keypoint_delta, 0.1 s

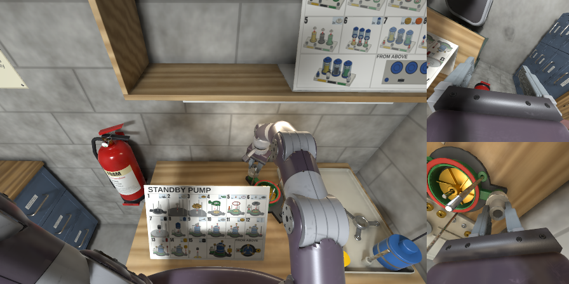R 196 699 553, 0 100 1, -79 -1 62, 30. L -383 589 117, 1 100 0, -96 1 -28, 94. Base. Camera 805, 0 69 72, 100 0 0

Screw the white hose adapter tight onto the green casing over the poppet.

R501501498468500512530500489 L500500500 B500500500
